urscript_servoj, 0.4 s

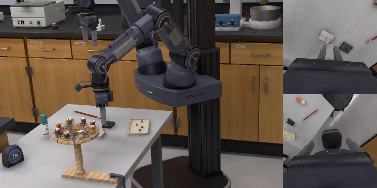R joints -39 33 -1 70 -15 90 40, 445 12 1093, 0 0 -100, 0 -100 0, 110. L joints 19 42 2 70 -23 64 -28, 552 396 862, 0 0 -100, -34 -94 0, 24. Torso joints 462. Camera 1132 2030 1552, -39 -86 -33, -90 44 -6
servoj([-0.6875, 0.5796, -0.0258, 1.2168, -0.2603, 1.5674, 0.6931]) # right
rq_move(0) # right
servoj([0.3305, 0.7287, 0.0347, 1.2226, -0.3960, 1.1147, -0.4917]) # left
rq_move(199) # left
set_torso([0.462])

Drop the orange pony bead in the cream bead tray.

servoj([-0.6873, 0.5803, -0.0258, 1.2159, -0.2602, 1.5679, 0.6927]) # right
servoj([0.3329, 0.7310, 0.0331, 1.2320, -0.3975, 1.0990, -0.4906]) # left
